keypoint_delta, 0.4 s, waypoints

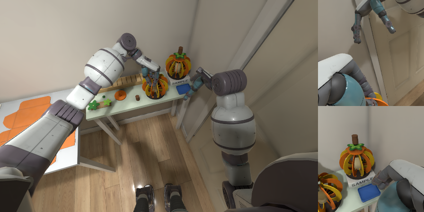R 164 546 433, -47 88 9, 41 12 91, 119, tips 21 -14 152, 30 130 154, 6 130 155. L -40 609 516, 4 95 -31, -100 5 1, 0, tips 21 -49 152, 25 -66 154, 9 -56 79. Base. Camera 757, 0 86 51, 100 0 0

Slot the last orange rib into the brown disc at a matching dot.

R500500500 L501506500499501502499501502t502485495i503516494m500501501 B500500500
